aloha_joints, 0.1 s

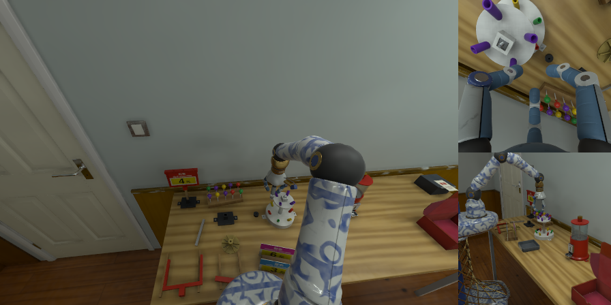R joints 33 36 23 95 -18 52 -96, 535 -138 202, 1 -1 -100, -6 100 -1, 40, tips 0 -28 146, 24 14 146, -24 14 146. Torso joints 586. Base. Camera 26 141 846, 80 -9 -59, -12 -99 0
[0.570, 0.620, 0.403, 1.661, -0.307, 0.909, -1.679, 0.28, 0.000, -0.028, 0.146, 0.024, 0.014, 0.146, -0.024, 0.014, 0.146, 0.586, 0.000, 0.000, 0.000]

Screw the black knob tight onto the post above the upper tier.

[0.491, 0.659, 0.397, 1.703, -0.341, 0.834, -1.616, 0.29, 0.000, -0.028, 0.146, 0.024, 0.014, 0.146, -0.024, 0.014, 0.146, 0.586, 0.000, 0.000, 0.000]
